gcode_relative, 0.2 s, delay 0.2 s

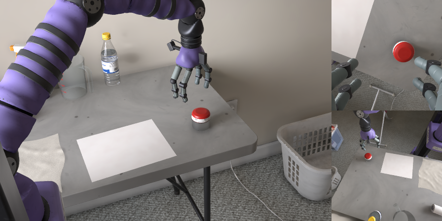R 348 -547 170, 0 0 -100, 46 -89 0, 86, tips 18 -51 147, 18 51 146, -18 51 146, -18 -51 146. Camera -576 -155 778, 78 -26 -56, -34 -94 -4

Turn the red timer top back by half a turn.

G91 G1 X-0.4 Y-0.2 Z0.0 A0.0 B0.0 C0.0 S86.5
